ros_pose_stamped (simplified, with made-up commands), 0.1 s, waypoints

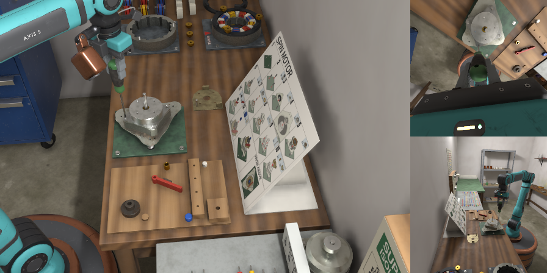R 452 124 1043, 0 0 -100, 46 -89 0, 31. Camera 233 -841 1801, 30 62 -73, 89 -46 -1
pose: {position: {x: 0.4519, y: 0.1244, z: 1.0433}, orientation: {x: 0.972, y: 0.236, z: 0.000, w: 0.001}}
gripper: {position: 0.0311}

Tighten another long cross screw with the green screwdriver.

pose: {position: {x: 0.4517, y: 0.1244, z: 1.0493}, orientation: {x: 0.958, y: 0.287, z: 0.000, w: 0.001}}
gripper: {position: 0.0216}
